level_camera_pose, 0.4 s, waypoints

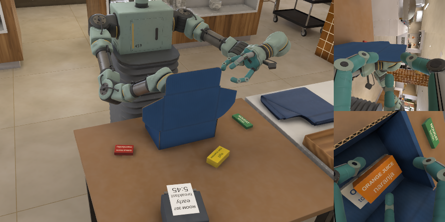R 144 751 1081, 54 82 21, 70 -29 -65, 91, tips 0 -54 146, 46 27 147, -46 27 147. L 252 511 1034, -82 26 -51, 5 -86 -51, 45, tips 0 31 147, 26 -15 146, -27 -15 147. Base. Camera 815, 2 56 83, 100 -4 0
R536688520554582521570471435091t500500500i500500500m500500500 L563628508418526449505414449045t500500500i500500500m500500500 B500500500

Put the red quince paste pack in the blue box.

R523673517553583519567473431092m499500500 Lm500500499
